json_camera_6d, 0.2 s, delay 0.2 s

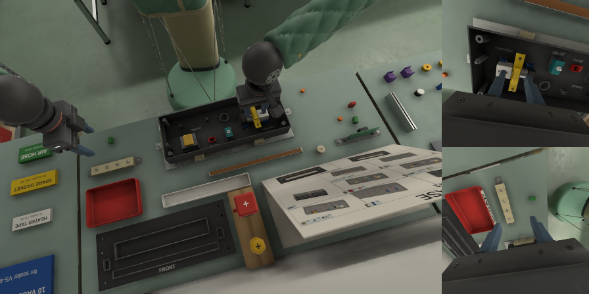R -360 -15 590, 9 34 94, -24 -91 35, 60. L 106 -110 666, 8 34 94, -97 23 0, 40. Camera 665, -8 -34 -94
{"right": {"position": [-0.360, -0.015, 0.590], "rotation": [-0.967, 0.256, -0.002, -0.241, -0.906, 0.347], "gripper": 0.060}, "left": {"position": [0.106, -0.110, 0.666], "rotation": [0.215, 0.912, -0.349, -0.973, 0.230, 0.001], "gripper": 0.040}}

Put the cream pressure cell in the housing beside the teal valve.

{"right": {"position": [-0.361, -0.016, 0.590], "rotation": [-0.966, 0.257, -0.001, -0.241, -0.906, 0.347], "gripper": 0.060}, "left": {"position": [0.161, -0.087, 0.636], "rotation": [-0.176, 0.930, -0.322, -0.981, -0.139, 0.133], "gripper": 0.040}}
